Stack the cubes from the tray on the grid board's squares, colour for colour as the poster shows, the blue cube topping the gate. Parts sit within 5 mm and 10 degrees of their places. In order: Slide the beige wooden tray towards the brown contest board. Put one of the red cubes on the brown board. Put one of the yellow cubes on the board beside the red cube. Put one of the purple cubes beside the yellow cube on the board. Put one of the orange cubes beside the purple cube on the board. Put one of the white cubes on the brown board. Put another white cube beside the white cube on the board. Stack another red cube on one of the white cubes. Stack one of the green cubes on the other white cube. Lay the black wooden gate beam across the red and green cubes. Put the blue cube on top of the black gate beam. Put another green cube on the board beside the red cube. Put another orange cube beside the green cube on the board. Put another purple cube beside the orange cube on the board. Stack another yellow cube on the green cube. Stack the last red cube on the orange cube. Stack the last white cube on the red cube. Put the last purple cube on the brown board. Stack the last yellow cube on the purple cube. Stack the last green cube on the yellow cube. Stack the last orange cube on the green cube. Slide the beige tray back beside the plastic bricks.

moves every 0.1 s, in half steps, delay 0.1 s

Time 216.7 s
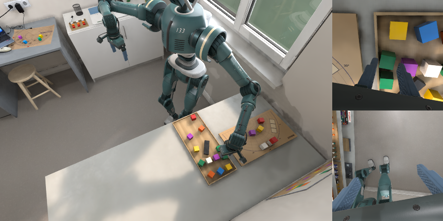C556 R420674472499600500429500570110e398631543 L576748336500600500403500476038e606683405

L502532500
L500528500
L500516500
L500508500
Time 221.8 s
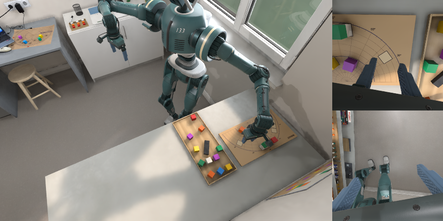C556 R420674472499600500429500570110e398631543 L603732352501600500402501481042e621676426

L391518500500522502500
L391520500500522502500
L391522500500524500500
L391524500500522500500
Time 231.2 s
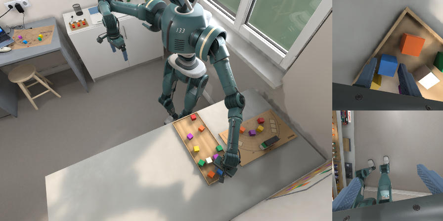C556 R420674472500600500429500570110e398631543 L566754315500600501424499565042e581684387

hold
hold
L500500500500500500479
hold
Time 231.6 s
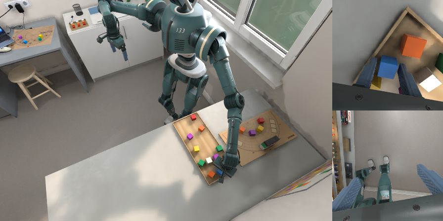C556 R420674472499600500429500570110e398631543 L566755315500600501424500565042e581685387

hold
hold
hold
hold
L500484500
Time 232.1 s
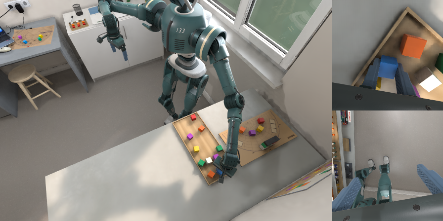C556 R420674472499600500429500570110e398631543 L566755315500600501424500565029e581685387

L504464501
L519442507500494500500
L537428519500484502500
L557434530500476502500
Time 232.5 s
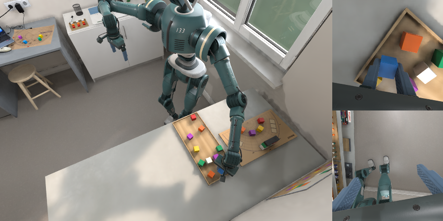C556 R420674472500600500429500570110e398631543 L569746316500600500422500563029e589682390

L574446538500468500500
L583460542500464500500
L585468544502464500500
L587478544502464500500
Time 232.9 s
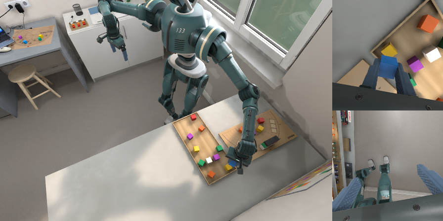C556 R420674472500600500429500570110e398631543 L584735325500600499410500543029e605677399

L587482544500464500500e538508553
L587488544500464500500
L587490544502462500500
L587494544502462498500
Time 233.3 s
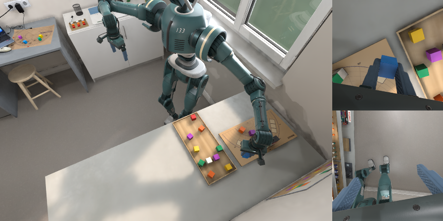C556 R420674472500600500429500570110e398631543 L603731334499600499402499518029e612679410

L587494544502464498500
L587496544500464500500
L585496544500464500500
L585498544500464498500
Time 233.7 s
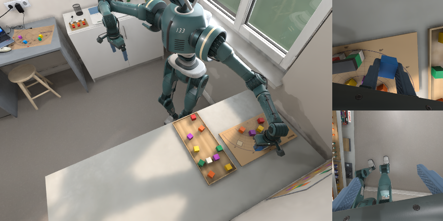C556 R420674472500600500429500570110e398631543 L622730343499600500400499490029e616680419

L583500542500464498500
L577506539502468500500
L566510535502472500500
L550516525500480498500
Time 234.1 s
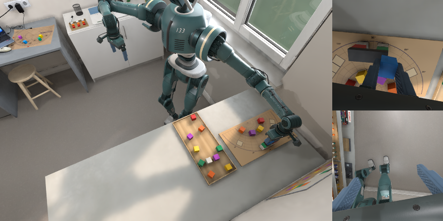C556 R420674472500600500429500570110e398631543 L639730352499600500406499466029e618680424

L533522515500486498500
L517522508500492500500
L506518501
L500512500
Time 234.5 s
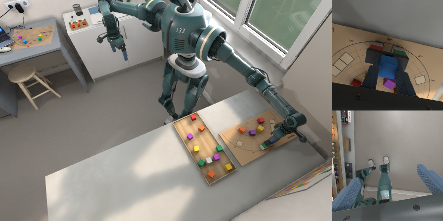C556 R420674472500600500429500570110e398631543 L645734355499600500410499457029e617681425

hold
hold
hold
L500502500500500500513
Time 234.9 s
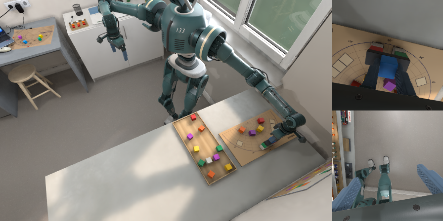C556 R420674472500600500429500570110e398631543 L645735355500600500410500457029e617681425

hold
hold
L498500500
hold
hold
